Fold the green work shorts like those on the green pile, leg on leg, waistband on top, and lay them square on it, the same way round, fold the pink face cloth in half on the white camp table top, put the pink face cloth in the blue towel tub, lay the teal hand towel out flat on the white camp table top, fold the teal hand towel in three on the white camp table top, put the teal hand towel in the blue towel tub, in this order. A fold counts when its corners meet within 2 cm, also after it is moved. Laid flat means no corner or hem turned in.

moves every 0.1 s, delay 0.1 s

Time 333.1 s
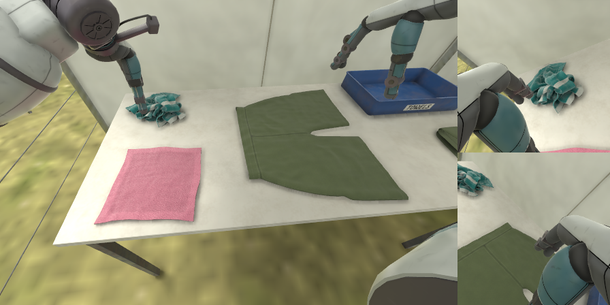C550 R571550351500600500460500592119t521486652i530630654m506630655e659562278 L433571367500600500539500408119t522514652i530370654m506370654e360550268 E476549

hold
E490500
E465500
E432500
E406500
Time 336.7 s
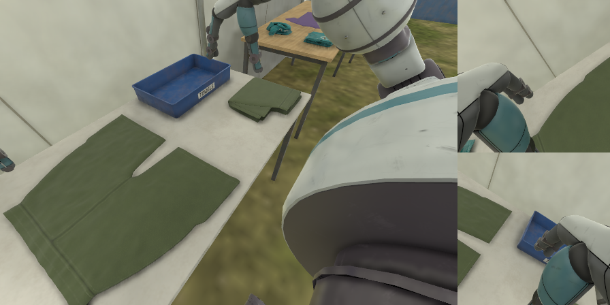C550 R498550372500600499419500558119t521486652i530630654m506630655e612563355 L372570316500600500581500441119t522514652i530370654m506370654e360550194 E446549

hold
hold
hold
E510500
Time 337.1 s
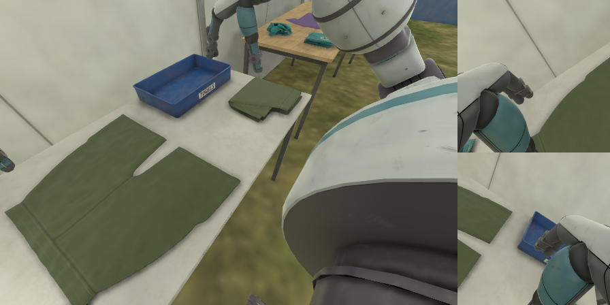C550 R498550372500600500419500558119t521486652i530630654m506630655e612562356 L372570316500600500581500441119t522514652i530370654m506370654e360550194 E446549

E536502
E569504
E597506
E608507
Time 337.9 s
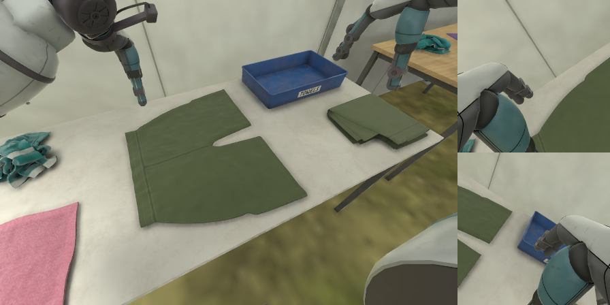C552 R574549349500600500463500593119t521486652i530630654m506630655e661562274 L436570369500600500537500407119t522514652i530370654m506370654e361549272 E478551

hold
hold
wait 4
R499500501500500501500
R497501501500500502500
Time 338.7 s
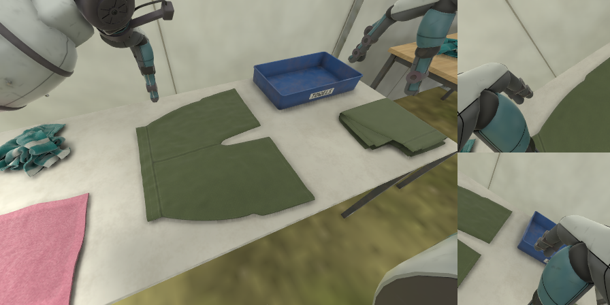C552 R578549346500600500466500594119t521486652i530630654m506630655e662562269 L441570371500600500534500406119t522514652i530370654m506370654e363549277 E480552

R494502502499500503500
R492502503499500505500
R490502505499500506500
R488503505499500508500e497507502
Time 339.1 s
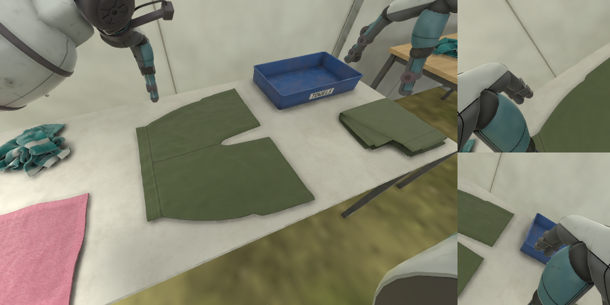C552 R575549347495600499466500594119t521486652i530630654m506630655e662562269 L441570371500600500534500406119t522514652i530370654m506370654e363549277 E480552

R485504505498500509500e497509503
R483504506498500511500e496510503
R481503507498500512500e497509502
R479503508497501514500e496510503
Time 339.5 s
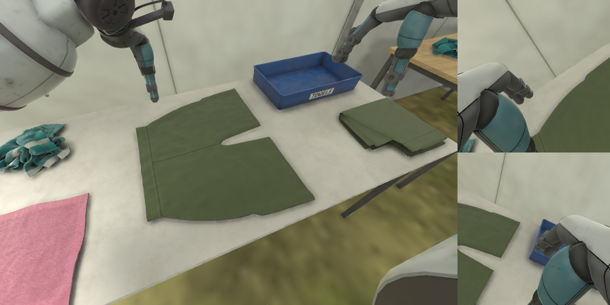C552 R568551350482598496466498594119t521486652i530630654m506630655e661565270 L441570371500600500534500406119t522514652i530370654m506370654e363549277 E480552

R477503508496501515500e496511503
R475502509496501516500e495512504
R473501509495501518500e494513504
R472500510494501519500e494513505
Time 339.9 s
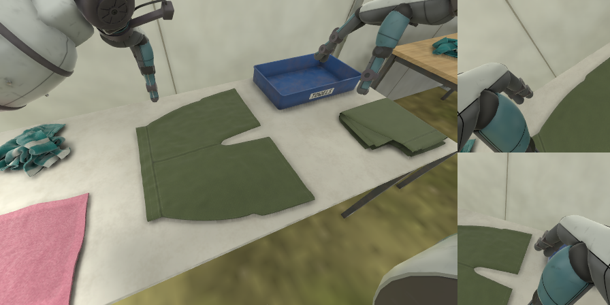C552 R558551353462592491468496595119t521486652i530630654m506630655e659568272 L441570371500600500534500406119t522514652i530370654m506370654e363549277 E480552

R471498510494502521500e493515504
R469496511493502522500e492517506
R469495512491502523500e491517507
R469493513490503524500e490516508
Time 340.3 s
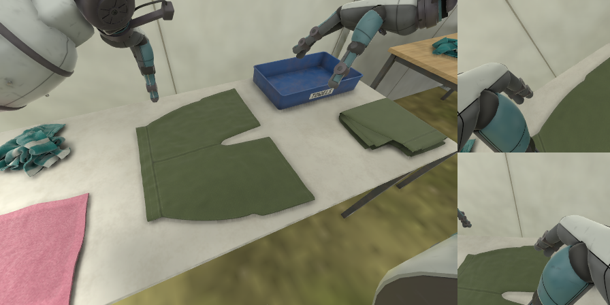C552 R544550357437576484471496596119t521486652i530630654m506630655e657573274 L441570371500600500534500406119t522514652i530370654m506370654e363549277 E480552

R469492514489503525500
R470491515488503526500
R471489517486503526500e488517511
R472489519485504527500e488515511
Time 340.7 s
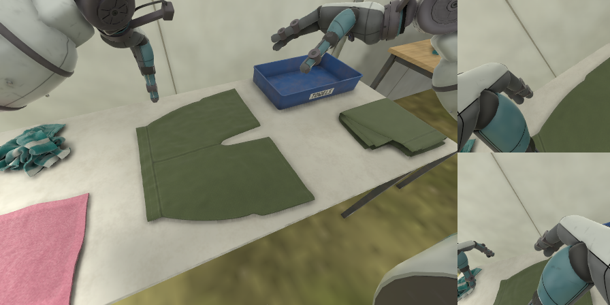C552 R530545362415546476474503597119t521486652i530630654m506630655e652579278 L441570371500600500534500406119t522514652i530370654m506370654e363549277 E480552

R473489521483504527500e487515512
R474489522482504528500e485516513
R476490525480504528500e485514514
R478493527479504527500e485512515
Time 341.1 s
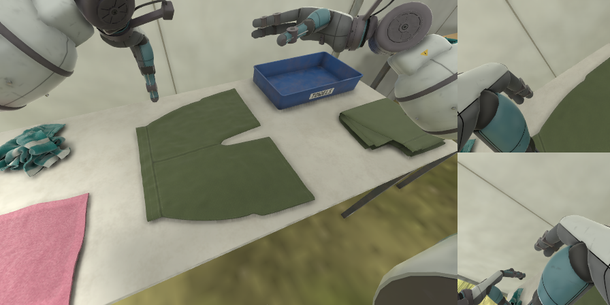C552 R518538371404504474475517595119t521486652i530630654m506630655e647584284 L441570371500600500534500406119t522514652i530370654m506370654e363549277 E480552

R479495529478504527500e484511516
R480498530476504527500e484509516
R481502532475504527500e485506517
R483507534474504527500e485503519
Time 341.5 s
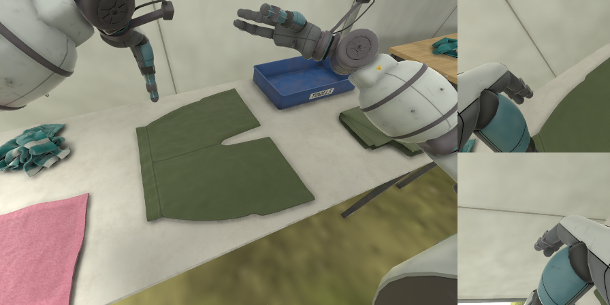C552 R508534385412455487467538586119t521486652i530630654m506630655e638591293 L441570371500600500534500406119t522514652i530370654m506370654e363549277 E480552

R484512536472504526500
R486516539469504527500
R492518542467503528500
R500519542467503526500e488494518
